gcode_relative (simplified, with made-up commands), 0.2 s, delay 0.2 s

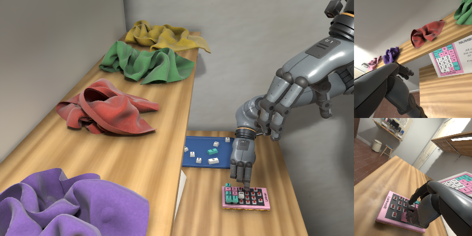R 387 -311 52, 9 19 -98, 62 76 20, 7, tips 17 30 123, 25 64 125, 6 44 75, -13 40 66. L 494 1 455, 0 0 -100, -100 0 0, 96, tips 17 13 122, 29 -106 123, 6 -107 125, -18 -107 121. Camera 825 401 715, -27 -84 -47, -95 32 -3

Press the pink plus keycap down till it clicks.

T1 G91 G1 X2.0 Y1.1 Z6.9 A0.0 B0.0 C0.1 S10.4
T1 M100 (thumb) -0.2 -0.9 -0.1
T2 G91 G1 X0.3 Y0.8 Z0.0
